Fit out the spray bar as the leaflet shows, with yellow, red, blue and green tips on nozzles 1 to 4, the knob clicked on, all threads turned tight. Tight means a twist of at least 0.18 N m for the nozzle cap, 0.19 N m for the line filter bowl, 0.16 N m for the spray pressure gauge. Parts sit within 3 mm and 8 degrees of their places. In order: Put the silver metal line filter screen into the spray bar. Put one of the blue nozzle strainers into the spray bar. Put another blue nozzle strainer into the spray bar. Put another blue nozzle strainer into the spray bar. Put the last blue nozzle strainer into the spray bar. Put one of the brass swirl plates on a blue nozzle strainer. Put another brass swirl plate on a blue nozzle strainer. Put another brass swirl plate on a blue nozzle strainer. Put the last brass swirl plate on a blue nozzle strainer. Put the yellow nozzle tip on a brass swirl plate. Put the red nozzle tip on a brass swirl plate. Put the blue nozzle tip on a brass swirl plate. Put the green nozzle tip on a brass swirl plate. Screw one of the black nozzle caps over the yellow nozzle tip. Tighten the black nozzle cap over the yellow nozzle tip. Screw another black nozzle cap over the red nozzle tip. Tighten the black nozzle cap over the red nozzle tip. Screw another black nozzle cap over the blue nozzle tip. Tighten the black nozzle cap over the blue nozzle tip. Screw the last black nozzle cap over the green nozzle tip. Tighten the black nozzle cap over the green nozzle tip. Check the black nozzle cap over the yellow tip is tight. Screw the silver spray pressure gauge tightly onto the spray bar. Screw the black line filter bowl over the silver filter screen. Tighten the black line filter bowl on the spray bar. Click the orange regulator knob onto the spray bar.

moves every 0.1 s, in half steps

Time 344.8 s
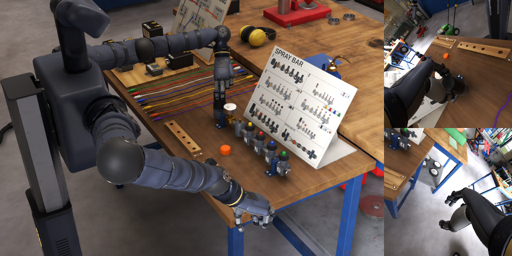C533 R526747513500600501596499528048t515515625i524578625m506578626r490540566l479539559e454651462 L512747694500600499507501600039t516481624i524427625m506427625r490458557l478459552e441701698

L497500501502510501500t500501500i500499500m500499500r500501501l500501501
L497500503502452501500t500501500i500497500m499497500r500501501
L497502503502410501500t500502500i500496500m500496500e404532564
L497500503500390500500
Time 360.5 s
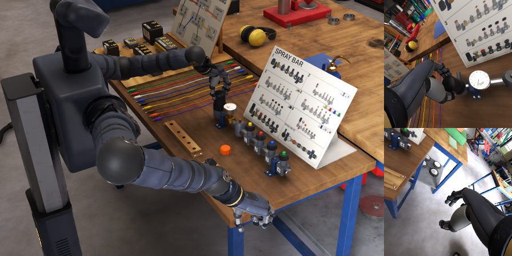C533 R526747512500600501596499528048t515515625i524578625m506578626r490540566l479539559e454651462 L512748694500600499431500428042t514482624i524425625m506425625r490460565l478461558e421721703

L499500502502502501500t501496499i499502499m500502499
Lt502488498i499504499m500504498r500500498l501499498
L498500499t502481497i499507499m500506498r500500497
Lt502481496i499508499m500507498r500500497l501499497
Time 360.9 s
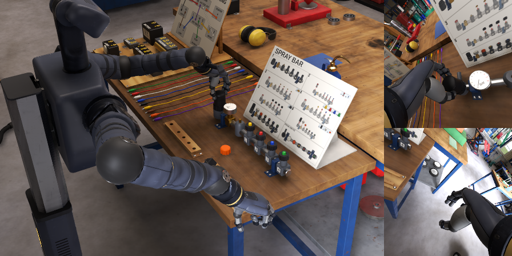C533 R525747513500600501596499528048t515515625i524578625m506578626r490540566l479539559e454651462 L512748694500600500431500428039t515481624i524426625m506426625r490460564l479461558e421720703

L500500500499512502500i499509498m500508498r500500497
L500500500499554502500r500500497l500500498
L500500500500594500500r500500497l500500498
L498500499498608499500i499509499r500500497l500500498
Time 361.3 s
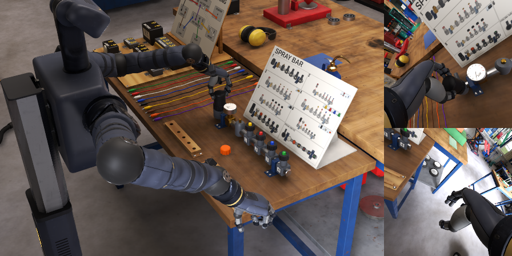C533 R526747513500600501596499528048t515515625i524578625m506578626r490540566l479539559e454651462 L512749694499600501409499458039t515480624i524426625m506427625r490460561l479460555e415718707

L500500500498606499500e467450535
L501500498498600499500t500483497r500499497l500499498e486434533
L498500499498592499500
L500500500498590499500
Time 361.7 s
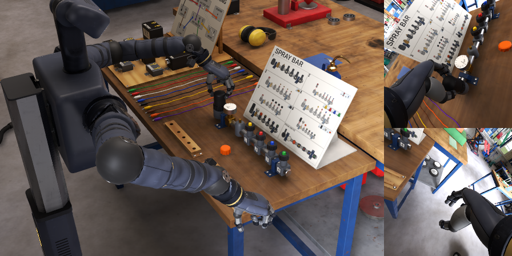C533 R526747513500600501596499528048t515515625i524578625m506578626r490540566l479539559e454651462 L512749694499600501405499530039t515480624i524426626m506426625r490459557l478459552e412709712

L500500500498592499500r500499499l500499498
L498500499500596500500
L498500499500604500500e584482465
L498502499500610500500r499499499
